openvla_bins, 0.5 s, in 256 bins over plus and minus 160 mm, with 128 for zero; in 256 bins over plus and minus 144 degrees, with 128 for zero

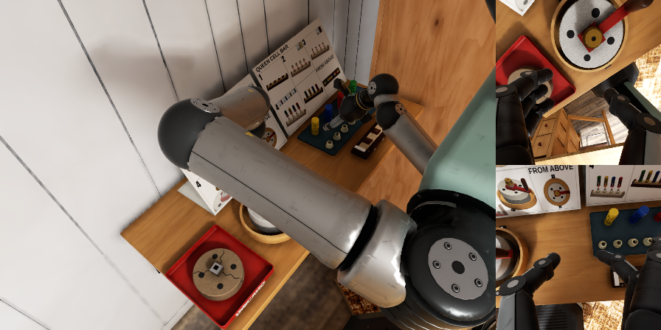R 269 -140 1172, -34 25 91, 66 -62 42, 48, tips 0 -34 145, 23 96 135, 0 32 147, -23 102 129. L 33 67 1016, 13 65 75, 99 -17 -3, 74, tips 0 44 145, 23 -41 146, 0 -49 147, -23 -41 146. Base. Camera 1038, -13 -66 -74

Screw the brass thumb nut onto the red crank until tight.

128 128 128 128 128 128 98 128 128 128 128 128 128 128 128 128 128 128 128 109 154 75 127 122 122 138 128 128 128 128 128 128 128 131 128 128 128 128 128 128 128
